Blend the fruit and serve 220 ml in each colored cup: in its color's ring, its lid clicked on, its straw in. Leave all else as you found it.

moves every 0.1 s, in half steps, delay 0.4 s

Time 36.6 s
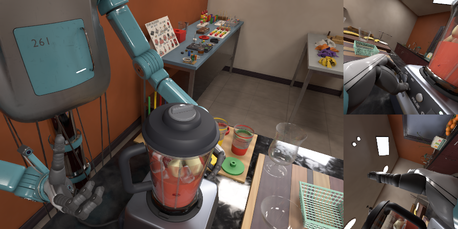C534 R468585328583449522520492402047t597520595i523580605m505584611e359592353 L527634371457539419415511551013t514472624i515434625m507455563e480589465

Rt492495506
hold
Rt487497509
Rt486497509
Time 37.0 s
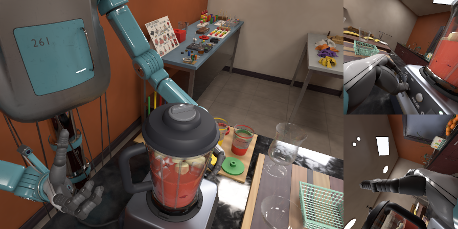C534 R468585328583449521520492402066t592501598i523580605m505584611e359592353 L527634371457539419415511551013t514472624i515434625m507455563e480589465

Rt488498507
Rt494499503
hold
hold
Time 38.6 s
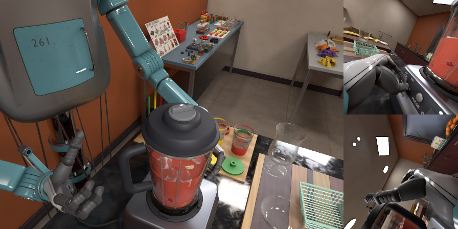C534 R468585328583449522520492402073t571494612i523580605m505584611e359592353 L527634371457539419415511551013t514472624i515434625m507455563e480589465

hold
hold
hold
hold
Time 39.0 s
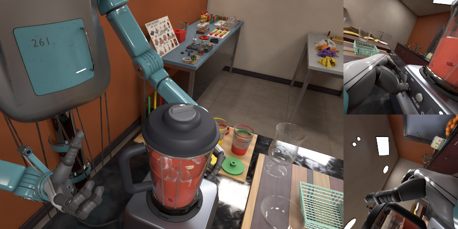C534 R468585328583449522520492402073t571494612i523580605m505584611e359592353 L527634371457539419415511551013t514472624i515434625m507455563e480589465

Lt506476492
hold
hold
hold
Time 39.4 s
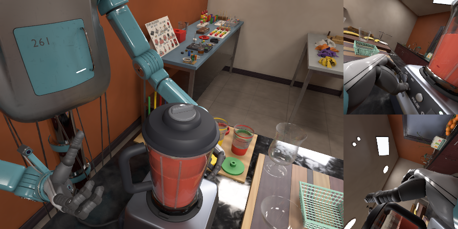C534 R468585328583449522520492402073t571494612i523580605m505584611e359592353 L527634371457539419415511551013t514472624i515434625m507455563e480589465

hold
hold
hold
hold
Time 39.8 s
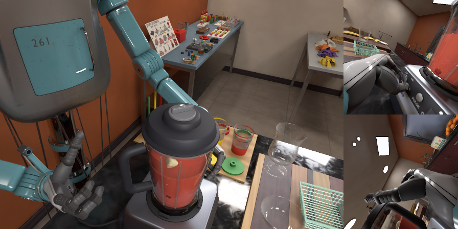C534 R468585328583449522520492402073t571494612i523580605m505584611e359592353 L527634371457539419415511551013t515472624i515434625m507455563e480589465

hold
hold
hold
hold
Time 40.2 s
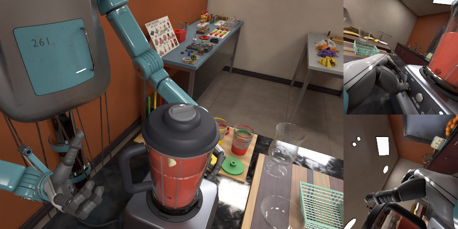C534 R468585328583449522520492402073t571494612i523580605m505584611e359592353 L527634371457539419415511551013t515472624i515434625m507455563e480589465

hold
hold
hold
hold
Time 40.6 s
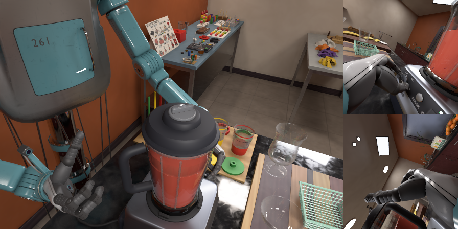C534 R468585328583449522520492402073t571494612i523580605m505584611e359592353 L527634371457539419415511551013t515472624i515434625m507455563e480589465

hold
hold
hold
hold
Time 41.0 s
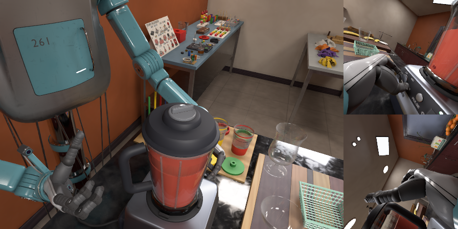C534 R468585328583449522520492402073t571494612i523580605m505584611e359592353 L527634371457539419415511551013t515472624i515434625m507455563e480589465

hold
hold
hold
hold
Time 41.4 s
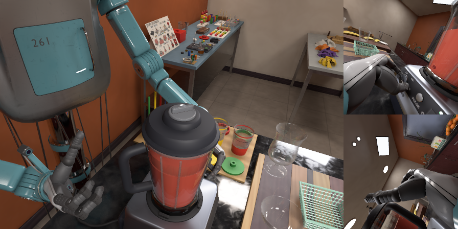C534 R468585328583449522520492402073t571494612i523580605m505584611e359592353 L527634371457539419415511551013t515472624i515434625m507455563e480589465

hold
hold
hold
hold
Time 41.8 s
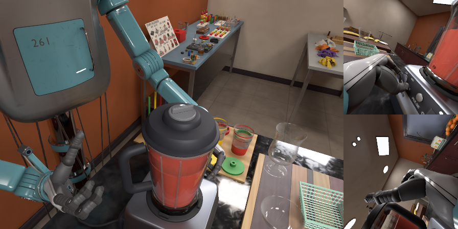C534 R468585328583449522520492402073t571494612i523580605m505584611e359592353 L527634371457539419415511551013t515472624i515434625m507455563e480589465

hold
hold
hold
hold
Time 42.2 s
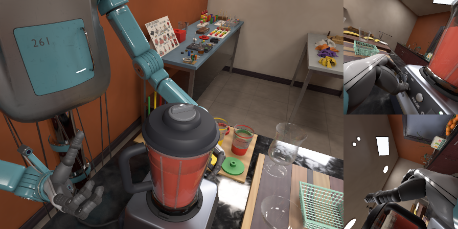C534 R468585328583449522520492402073t571494612i523580605m505584611e359592353 L527634371457539419415511551013t515472624i515434625m507455563e480589465

hold
hold
hold
hold
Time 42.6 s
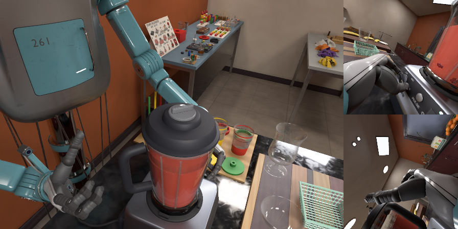C534 R468585328583449522520492402073t571494612i523580605m505584611e359592353 L527634371457539419415511551013t515472624i515434625m507455563e480589465

hold
hold
hold
hold
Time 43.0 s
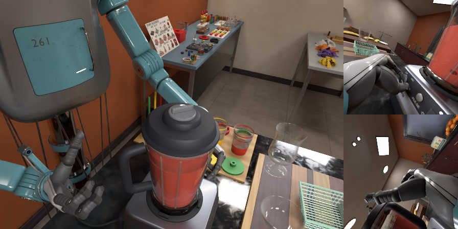C534 R468585328583449522520492402073t571494612i523580605m505584611e359592353 L527634371457539419415511551013t515472624i515434625m507455563e480589465

hold
hold
hold
hold
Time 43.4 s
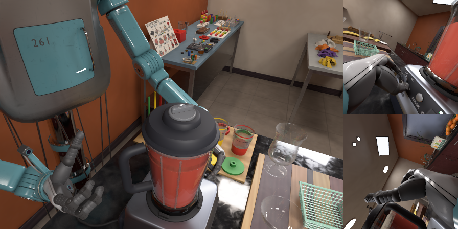C534 R468585328583449522520492402073t571494612i523580605m505584611e359592353 L527634371457539419415511551013t515472624i515434625m507455563e480589465

hold
hold
hold
hold
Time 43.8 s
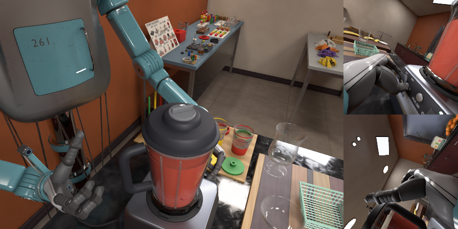C534 R468585328583449522520492402073t571494612i523580605m505584611e359592353 L527634371457539419415511551013t515472624i515434625m507455563e480589465

hold
hold
hold
hold
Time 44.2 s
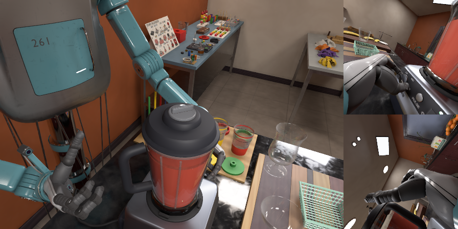C534 R468585328583449522520492402073t571494612i523580605m505584611e359592353 L527634371457539419415511551013t515472624i515434625m507455563e480589465

hold
hold
hold
hold
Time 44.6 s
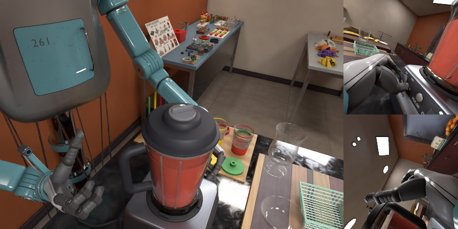C534 R468585328583449522520492402073t571494612i523580605m505584611e359592353 L527634371457539419415511551013t515472624i515434625m507455563e480589465

hold
hold
hold
hold
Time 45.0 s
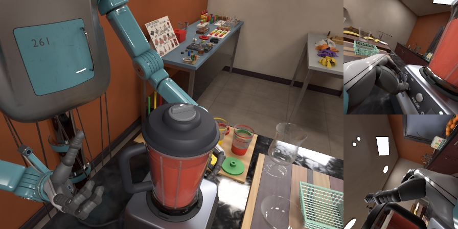C534 R468585328583449522520492402073t571494612i523580605m505584611e359592353 L527634371457539419415511551013t515472624i515434625m507455563e480589465

hold
hold
hold
hold
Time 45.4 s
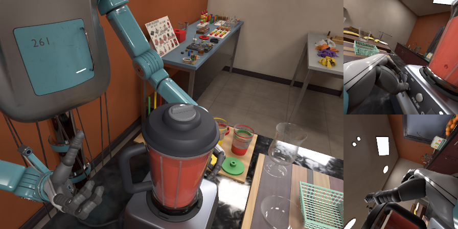C534 R468585328583449522520492402073t571494612i523580605m505584611e359592353 L527634371457539419415511551013t515472624i515434625m507455563e480589465

hold
hold
hold
hold
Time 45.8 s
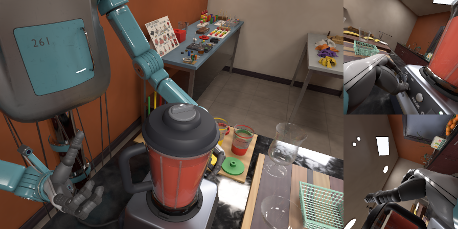C534 R468585328583449522520492402073t571494612i523580605m505584611e359592353 L527634371457539419415511551013t515472624i515434625m507455563e480589465

hold
hold
hold
hold
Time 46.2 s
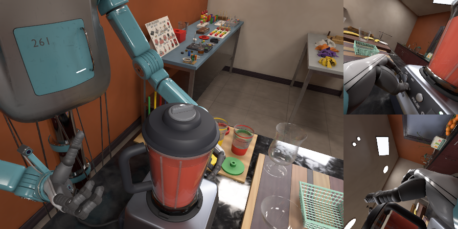C534 R468585328583449522520492402073t571494612i523580605m505584611e359592353 L527634371457539419415511551013t515472624i515434625m507455563e480589465

hold
hold
hold
hold
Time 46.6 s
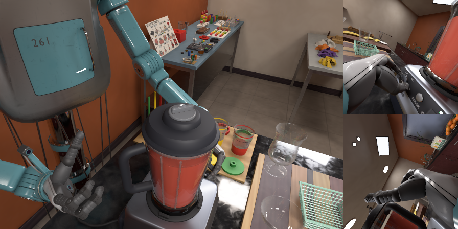C534 R468585328583449522520492402073t571494612i523580605m505584611e359592353 L527634371457539419415511551013t515472624i515434625m507455563e480589465

hold
hold
hold
hold
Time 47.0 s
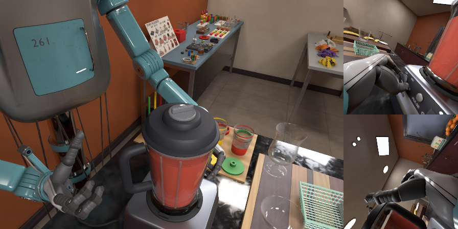C534 R468585328583449522520492402073t571494612i523580605m505584611e359592353 L527634371457539419415511551013t515472624i515434625m507455563e480589465

hold
hold
hold
hold
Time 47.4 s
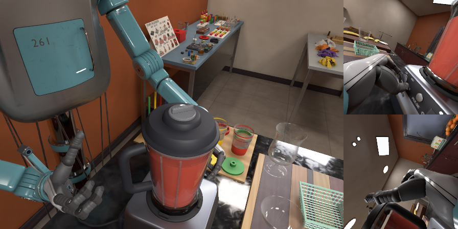C534 R468585328583449522520492402073t571494612i523580605m505584611e359592353 L527634371457539419415511551013t515472624i515434625m507455563e480589465

hold
hold
hold
hold
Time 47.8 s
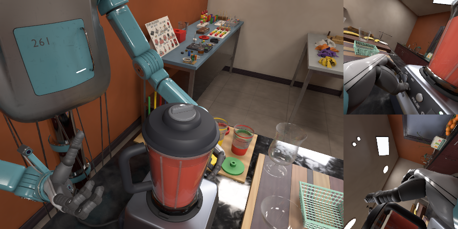C534 R468585328583449522520492402073t571494612i523580605m505584611e359592353 L527634371457539419415511551013t515472624i515434625m507455563e480589465

hold
hold
hold
hold
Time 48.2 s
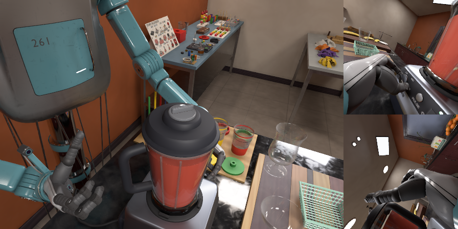C534 R468585328583449522520492402073t571494612i523580605m505584611e359592353 L527634371457539419415511551013t515472624i515434625m507455563e480589465

hold
hold
hold
hold
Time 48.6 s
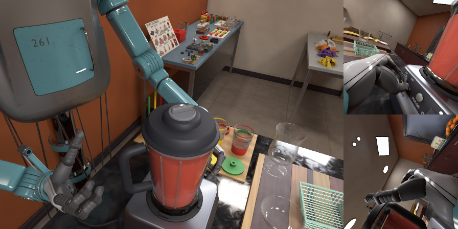C534 R468585328583449522520492402073t571494612i523580605m505584611e359592353 L527634371457539419415511551013t515472624i515434625m507455563e480589465

hold
hold
hold
hold
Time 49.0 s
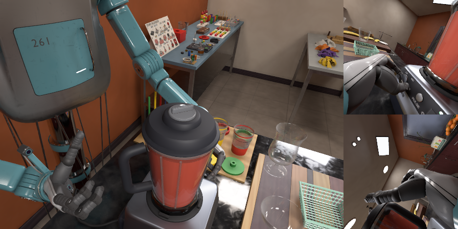C534 R468585328583449522520492402073t571494612i523580605m505584611e359592353 L527634371457539419415511551013t515472624i515434625m507455563e480589465

hold
hold
hold
hold
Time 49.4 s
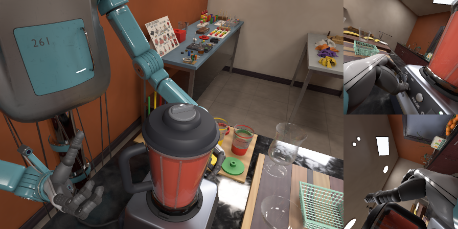C534 R468585328583449522520492402073t571494612i523580605m505584611e359592353 L527634371457539419415511551013t515472624i515434625m507455563e480589465

hold
hold
hold
hold
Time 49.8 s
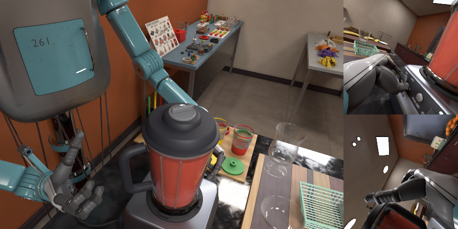C534 R468585328583449522520492402073t571494612i523580605m505584611e359592353 L527634371457539419415511551013t515472624i515434625m507455563e480589465

hold
hold
hold
hold
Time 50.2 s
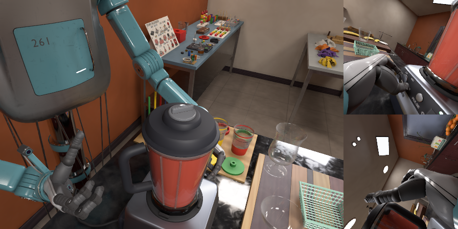C534 R468585328583449522520492402073t571494612i523580605m505584611e359592353 L527634371457539419415511551013t515472624i515434625m507455563e480589465

hold
hold
hold
hold
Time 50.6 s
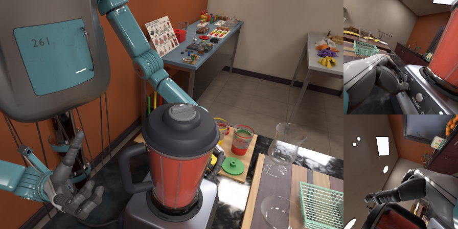C534 R468585328583449522520492402073t571494612i523580605m505584611e359592353 L527634371457539419415511551013t515472624i515434625m507455563e480589465

hold
hold
hold
hold
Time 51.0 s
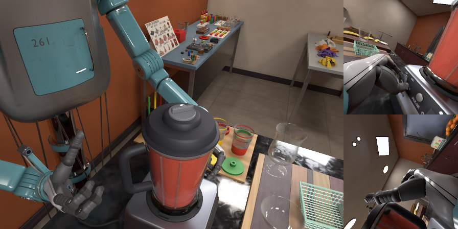C534 R468585328583449522520492402073t571494612i523580605m505584611e359592353 L527634371457539419415511551013t515472624i515434625m507455563e480589465

hold
hold
hold
hold
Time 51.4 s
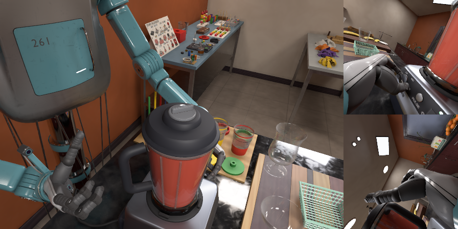C534 R468585328583449522520492402073t571494612i523580605m505584611e359592353 L527634371457539419415511551013t515472624i515434625m507455563e480589465

hold
hold
hold
hold
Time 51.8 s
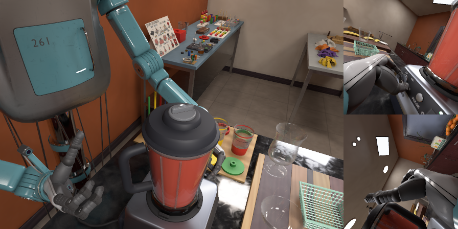C534 R468585328583449522520492402073t571494612i523580605m505584611e359592353 L527634371457539419415511551013t515472624i515434625m507455563e480589465

hold
hold
hold
hold
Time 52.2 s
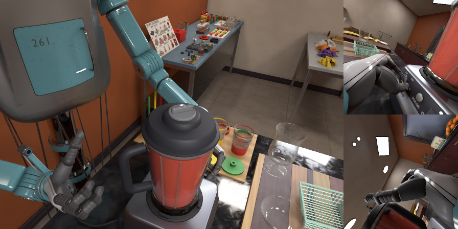C534 R468585328583449522520492402073t571494612i523580605m505584611e359592353 L527634371457539419415511551013t515472624i515434625m507455563e480589465

hold
L502496502505494514500
L502496502512488527500
L502496504515482537500t507475491i504523492e524496546
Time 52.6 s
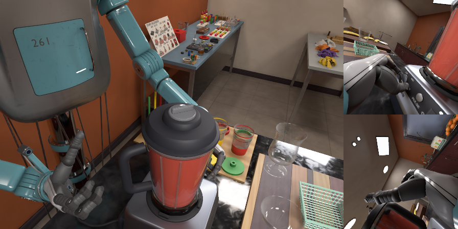C534 R468585328583449522520492402073t571494612i523580605m505584611e359592353 L527634371457539419415511551013t515472624i515434625m507455563e480589465

L502498504518480541500
L502498504520480542500
L502498504520480544500
L502498504518480545500
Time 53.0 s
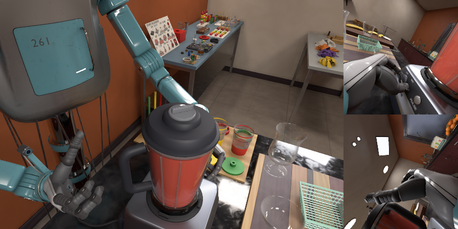C534 R468585328583449522520492402073t571494612i523580605m505584611e359592353 L527633371456538418411497546013t513472624i515434625m507455563e480589468

L502498504518480543500e535468505
L502498504523476550500
L502498504528472562500
L502498504528470566500
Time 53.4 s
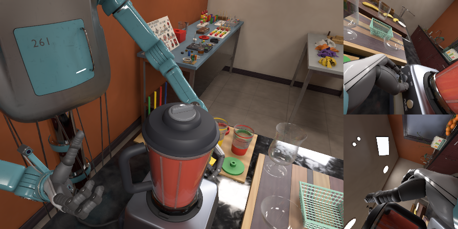C534 R468585328583449522520492402073t571494612i523580605m505584611e359592353 L527634371456535417413459529012t515471623i515434625m507455563e493581476

L502498504530468568500
L502498504530468570500
L502498504530468568500
L502498504525474558500
